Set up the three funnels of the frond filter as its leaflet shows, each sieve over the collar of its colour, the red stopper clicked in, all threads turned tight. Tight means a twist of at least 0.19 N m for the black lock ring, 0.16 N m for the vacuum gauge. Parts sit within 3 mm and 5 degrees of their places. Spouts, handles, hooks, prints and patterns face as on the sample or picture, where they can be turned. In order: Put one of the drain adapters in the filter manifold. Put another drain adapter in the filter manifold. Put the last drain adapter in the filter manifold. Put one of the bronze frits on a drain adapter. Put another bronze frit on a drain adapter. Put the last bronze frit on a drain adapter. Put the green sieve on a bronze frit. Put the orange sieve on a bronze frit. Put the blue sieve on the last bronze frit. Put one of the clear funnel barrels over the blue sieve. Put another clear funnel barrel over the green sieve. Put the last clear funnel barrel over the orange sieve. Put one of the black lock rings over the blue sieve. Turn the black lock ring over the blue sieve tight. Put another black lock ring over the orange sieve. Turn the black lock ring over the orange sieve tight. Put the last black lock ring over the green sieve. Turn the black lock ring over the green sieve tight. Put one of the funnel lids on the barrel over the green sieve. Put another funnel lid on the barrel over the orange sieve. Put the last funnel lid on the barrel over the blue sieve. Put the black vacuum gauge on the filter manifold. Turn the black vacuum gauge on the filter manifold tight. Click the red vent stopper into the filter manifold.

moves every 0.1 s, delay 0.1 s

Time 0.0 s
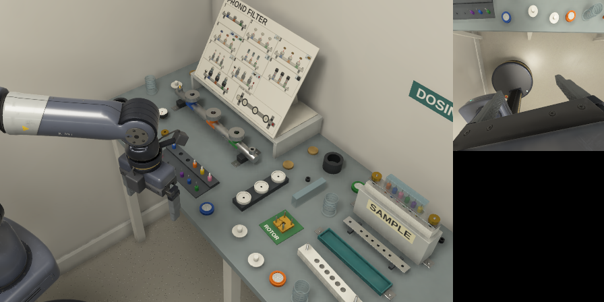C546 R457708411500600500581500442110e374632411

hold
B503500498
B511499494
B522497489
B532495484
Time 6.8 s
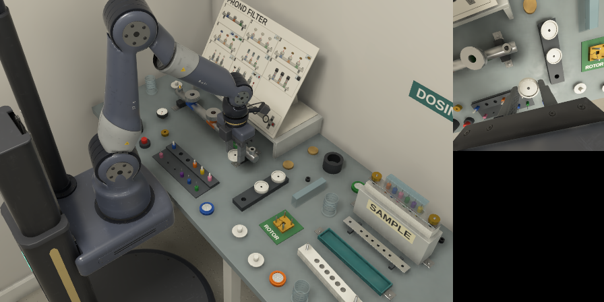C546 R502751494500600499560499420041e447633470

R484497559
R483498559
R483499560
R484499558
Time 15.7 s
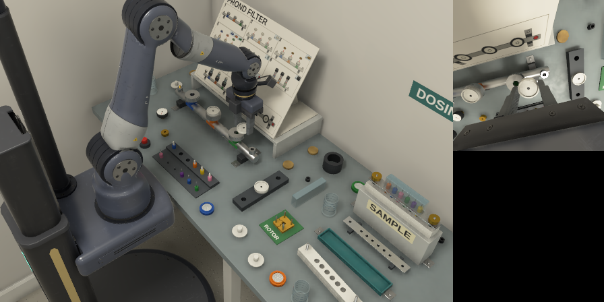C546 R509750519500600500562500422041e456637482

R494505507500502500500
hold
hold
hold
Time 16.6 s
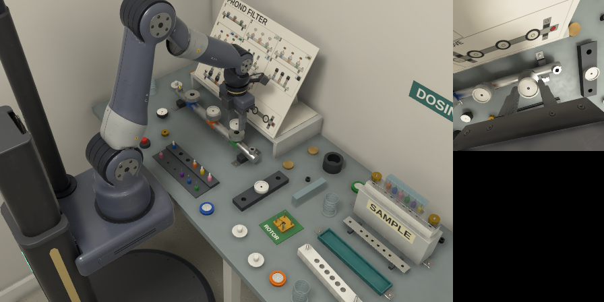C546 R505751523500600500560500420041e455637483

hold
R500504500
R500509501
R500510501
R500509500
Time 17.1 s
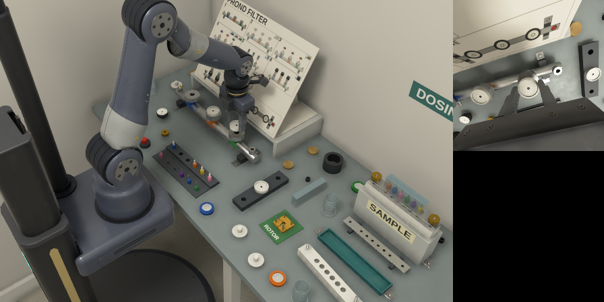C546 R505753523500600500560500420041e456638484

R500508499
R500507499
R500505499
R500504499
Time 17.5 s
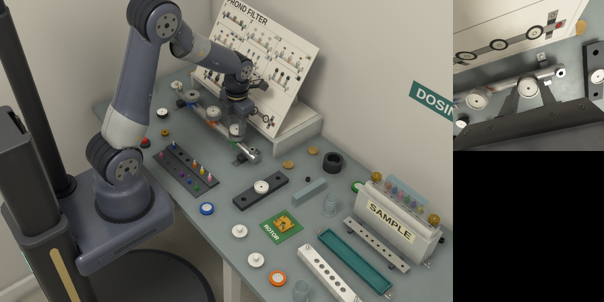C546 R505757523500600500560500420041e458639486

hold
hold
hold
R500499500501500500511
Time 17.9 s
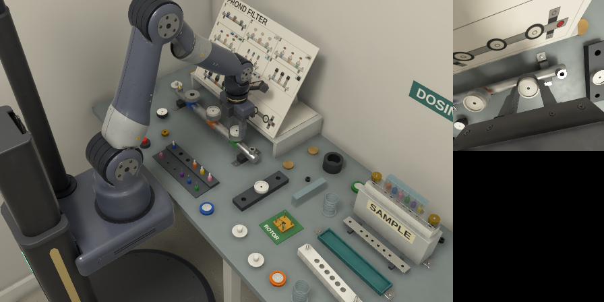C546 R505758523500600500560500420041e459640487

hold
R499499499500500500500
R499500499
R500496499
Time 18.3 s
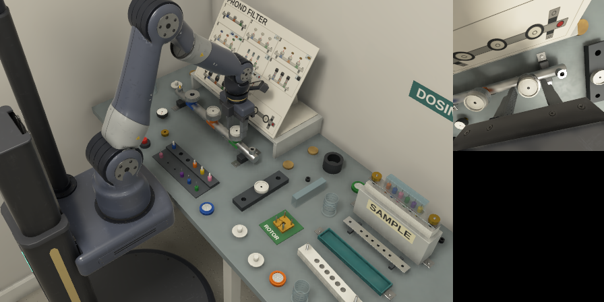C546 R505758523500600500560500420052e459640486

R500488499
R503484491
R509484476
R515491461
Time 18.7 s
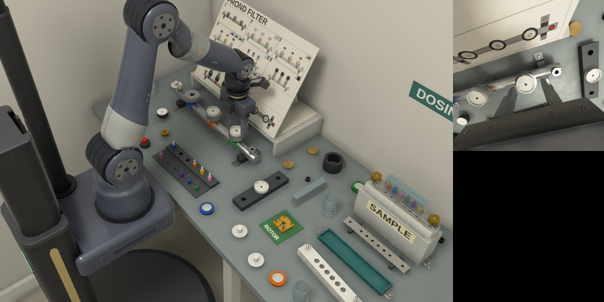C546 R506753521500600500560500420052e457638484

R520502449
R522511443
R522515443
R520518446
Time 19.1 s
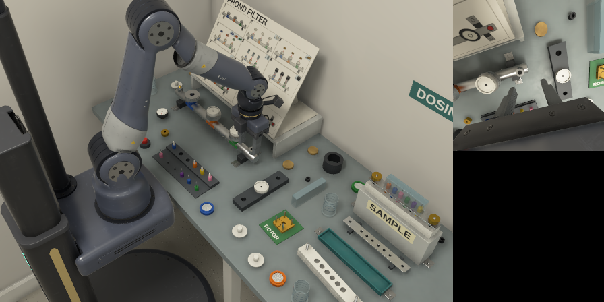C546 R515755498500600501560500420052e458637476

R519520451
R515518462
R509516476
R504511488
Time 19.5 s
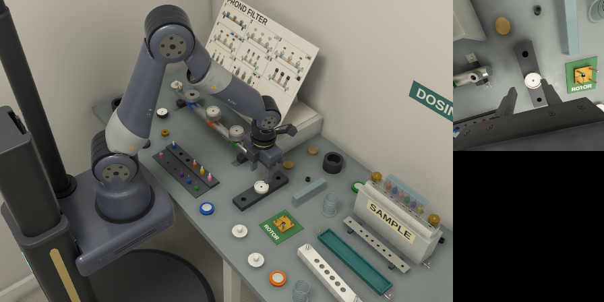C546 R522763480500600501560501420052e467640469

hold
hold
hold
hold
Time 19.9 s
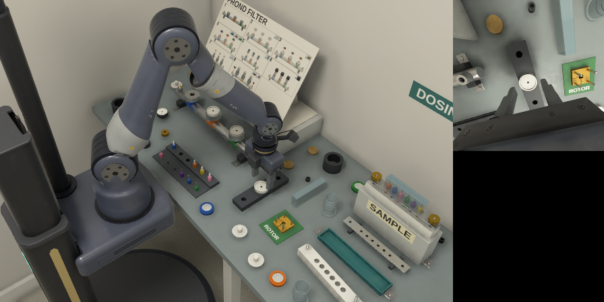C546 R522765478500600500560500420052e470641468

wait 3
R499505500
R499511501
R499514501
R499514500
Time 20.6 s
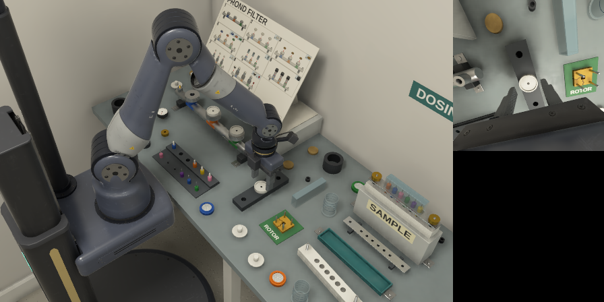C546 R522767478500600500560500420052e471642469

R499511499
R499506499
hold
R500500500
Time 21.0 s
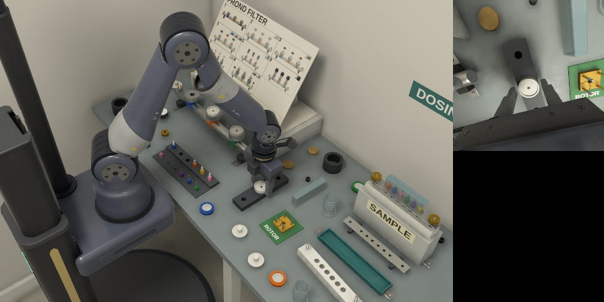C546 R522772478500600500560500420052e475644469

hold
hold
R499500500500500501487
hold
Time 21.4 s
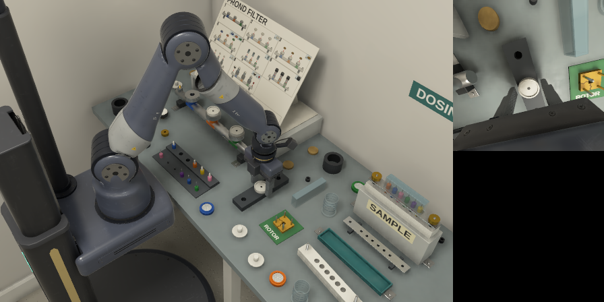C546 R522772478500600500560500420052e475644470

hold
hold
R500498500
R500492500
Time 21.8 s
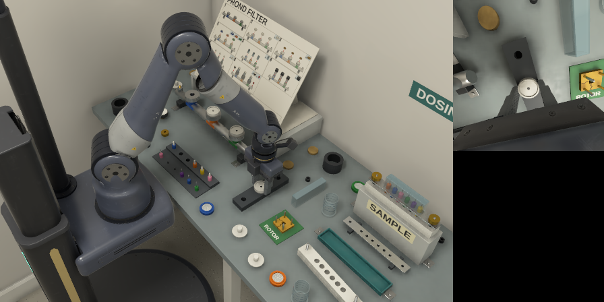C546 R522772478499600500560500420041e475644470

R499484500
R496472506
R492462514
R484462528
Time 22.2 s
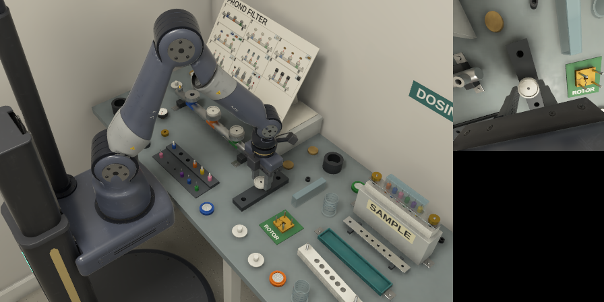C546 R522766479500600500560500420041e470641469

R476469540
R472478547500500500500
R470485550
R470490552
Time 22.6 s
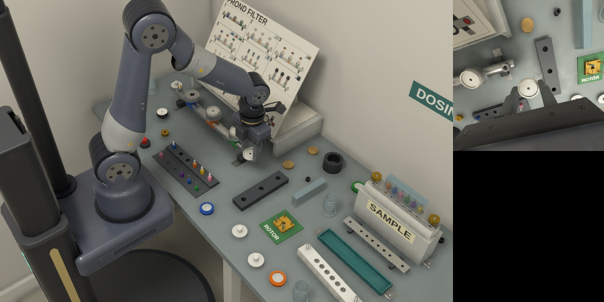C546 R513752495500600500560500420041e456635473

R470494552
R469495553501500500500
R469495552
R469495553
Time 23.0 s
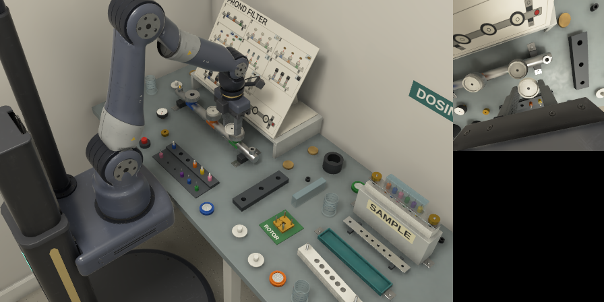C546 R500748518500600500560500420041e449635479

R470496554
R470497552
R470497552
R469498553
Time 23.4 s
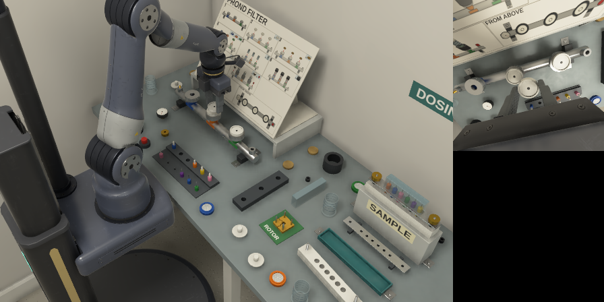C546 R485746544500600500560500420041e446637491

R470500551
R472505548
R477509540
R485512526
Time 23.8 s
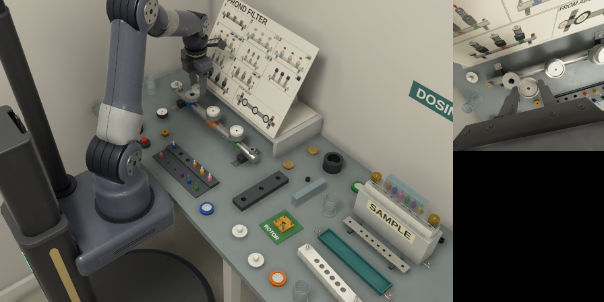C546 R474746564500600500560500420041e445641500

R492512513501500500500
R498507504
hold
hold
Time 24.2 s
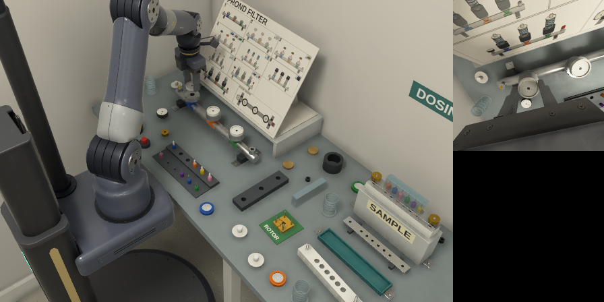C546 R469751572500600500560500420041e444644507

R500499499
hold
hold
R500499498
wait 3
R499504498
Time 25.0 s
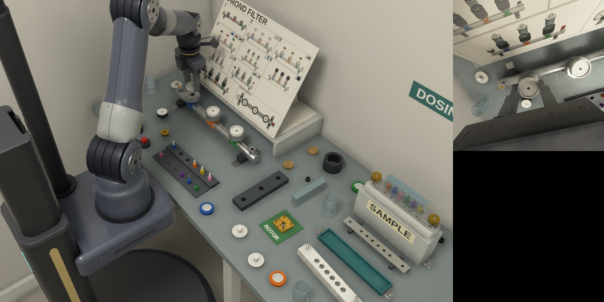C546 R470751572500600500560500420041e444644507

R499509498
R499511499
R499510499
R500509499
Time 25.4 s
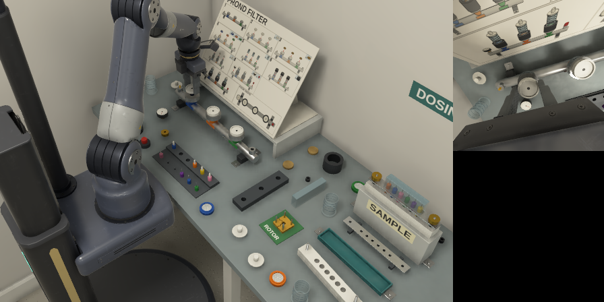C546 R469754571500600500560500420041e445645508

R500508499
R500505499
R500503499
hold
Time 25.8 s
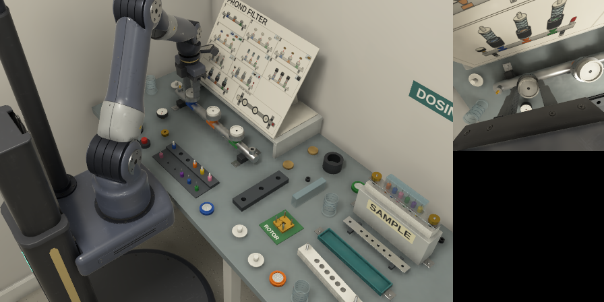C546 R469758572500600500560500420041e445646510

hold
R500500499500500500510
hold
hold
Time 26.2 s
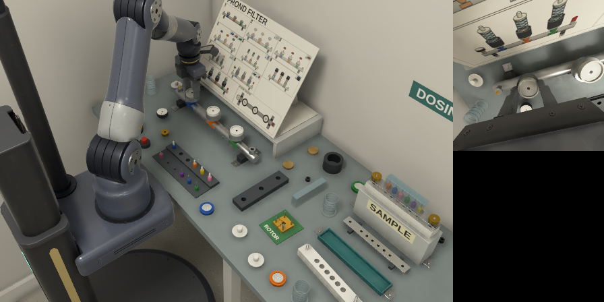C546 R469758572500600500560500420043e445647510

hold
R500498499
R500493499
R500486500
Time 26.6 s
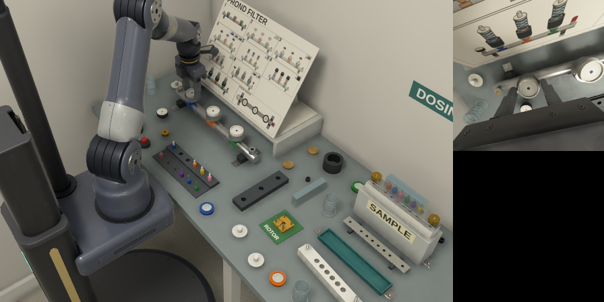C546 R469758572500600500560500420051e445647510

R496479509
R490477520
R483485534
R479494546
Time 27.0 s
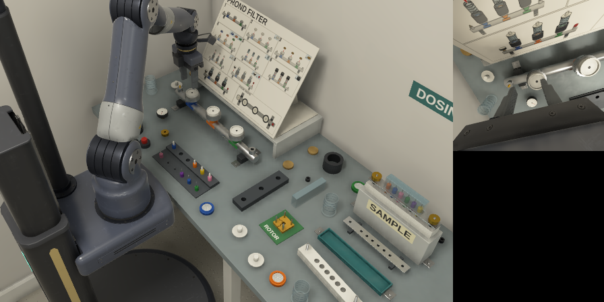C546 R465749580500600500560500420051e443647511

R481501553
R489503554
R500504555
R509506555
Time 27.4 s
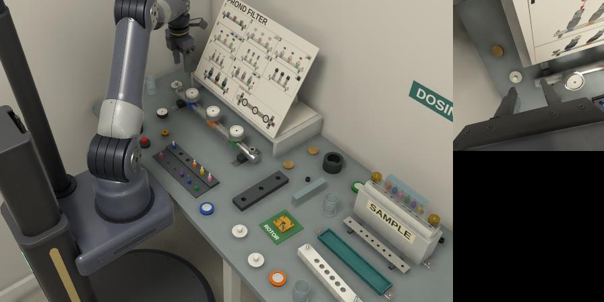C546 R460750604500600500560500420051e442661528

R515512551
R518518544
R515528532
R510535520
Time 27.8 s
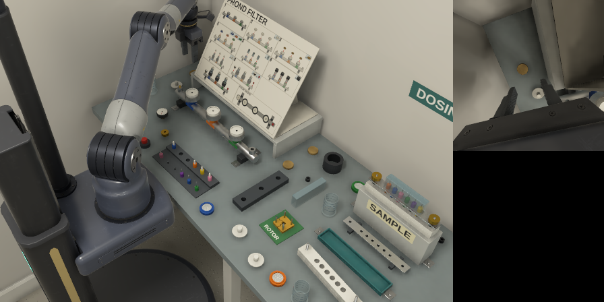C546 R467759623500600499560500420051e447686543

R504529509
R501518503
R500508500
hold
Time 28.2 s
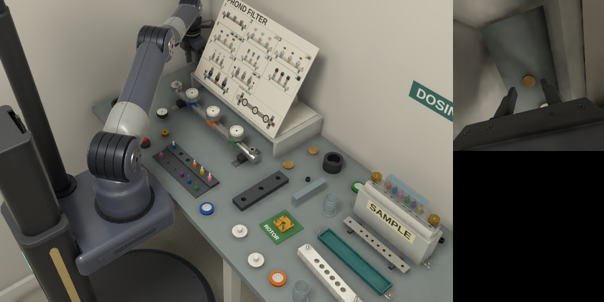C546 R468768626500600500560500420051e448694545

hold
hold
R500505498500500500494
R499511497
R499514497
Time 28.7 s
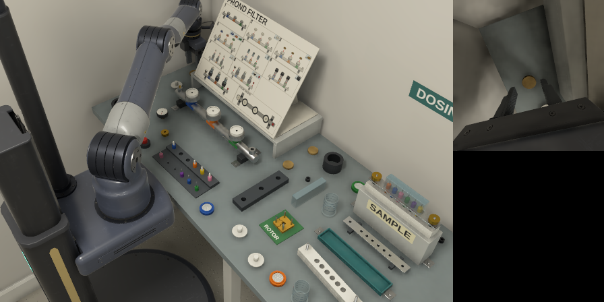C546 R468769626500600500560500420048e448694545

R499513498
R499510498
R499506499
R500502499
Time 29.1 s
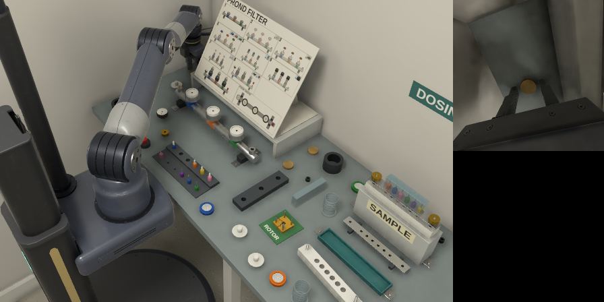C546 R468775626500600500560500420045e448696546

hold
hold
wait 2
R500499499500500500485
hold
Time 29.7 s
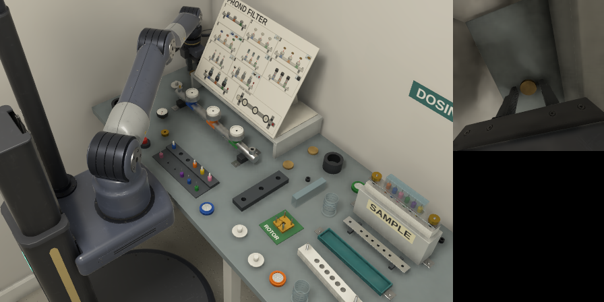C546 R468776626500600500560500420045e448696546

hold
hold
R499497499
R499492499
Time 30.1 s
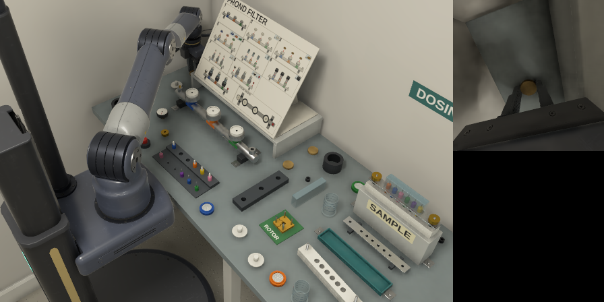C546 R468776626500600500560500420033e448697546

R500484498
R499471496
R498460493
R494452484
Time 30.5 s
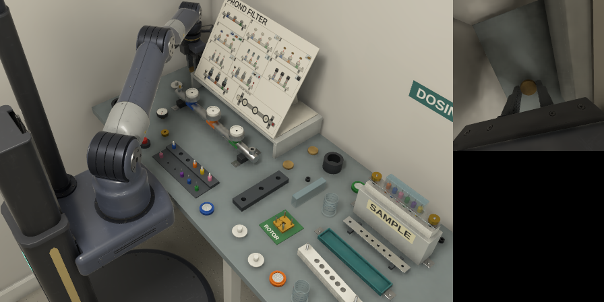C546 R468770625500600500560500420033e448693545

R489454473
R484466460
R483480450
R488488444
